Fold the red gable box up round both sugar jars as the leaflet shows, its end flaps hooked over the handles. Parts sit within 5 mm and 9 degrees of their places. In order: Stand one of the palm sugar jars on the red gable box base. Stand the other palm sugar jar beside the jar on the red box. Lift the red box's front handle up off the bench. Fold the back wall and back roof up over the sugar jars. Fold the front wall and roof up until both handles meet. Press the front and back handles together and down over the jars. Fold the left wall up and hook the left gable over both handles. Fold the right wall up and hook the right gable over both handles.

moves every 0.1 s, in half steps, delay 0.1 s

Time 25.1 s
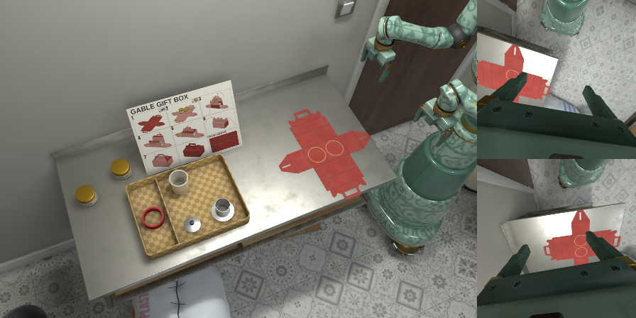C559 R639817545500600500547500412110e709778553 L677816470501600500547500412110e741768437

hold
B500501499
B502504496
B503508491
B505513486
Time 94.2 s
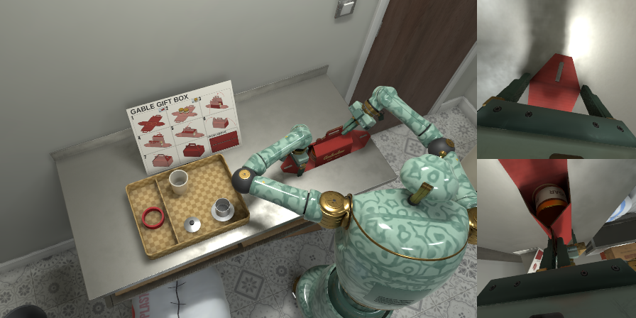C559 R614860500436571470542499409005e698836466 L566890477500600500458500591099e513834428

R494512500
R496514500
R496514502
R496516502
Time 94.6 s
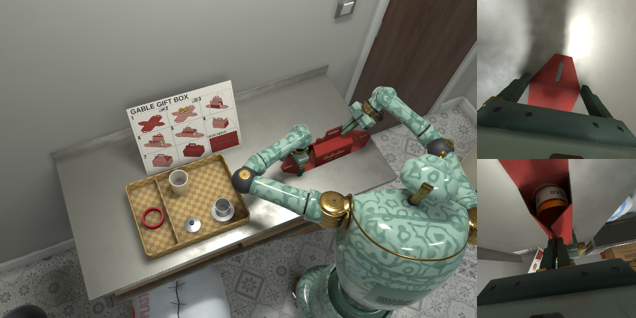C559 R614861500436571470542499409006e698837466 L566890477500600500458500591099e513834428

R496516502
hold
hold
R498516502510500503500
R498514500519500507500
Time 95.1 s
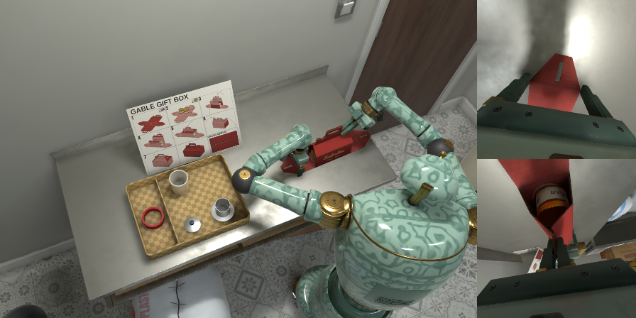C559 R614862500436570470542499409006e697837466 L566890477500600500458500591099e513834428

R498514500523500508500
R498514500523500506500
R498512500521498506500e530516496
R498512500521498508500
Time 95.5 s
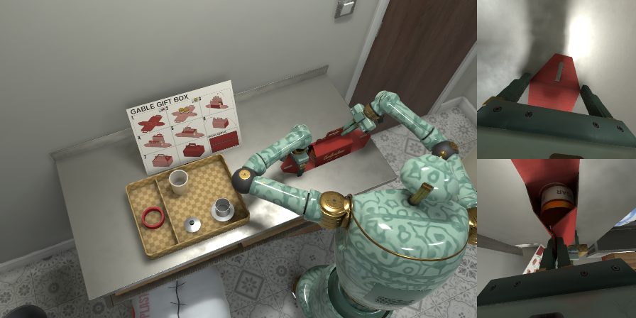C559 R614862500431570480541515410006e704842466 L566890477500600500457500590099e513834428

R498510500523498508500
R498510498521500508500
R498508500512500505500
hold
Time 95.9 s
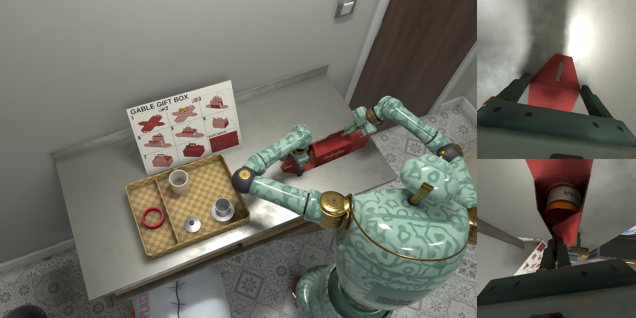C559 R614862500426567490540532414006e710845465 L566890477500600500457500590099e513834428

hold
R498508500510500503500
R498508500519500507500
R500506498523500510500
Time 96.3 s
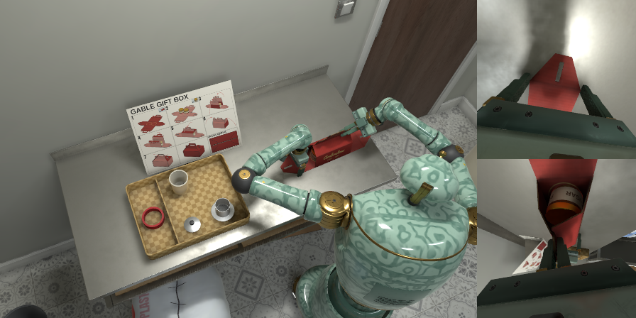C559 R614862500425566493540536416006e712847464 L566890477500600500457500590099e513834428

R500506498523498510500
R498504500523498510500
R498504500523498508495
R498504500515500507500
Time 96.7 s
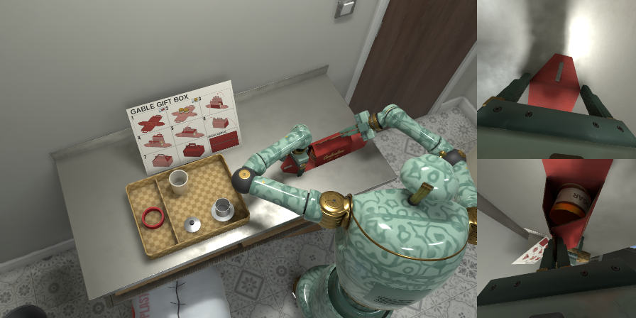C559 R614863500420560503537552423005e716852463 L566890477500600500457500590099e513834428

R498502500506500504500
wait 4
R498504502
R498508504
R496512504
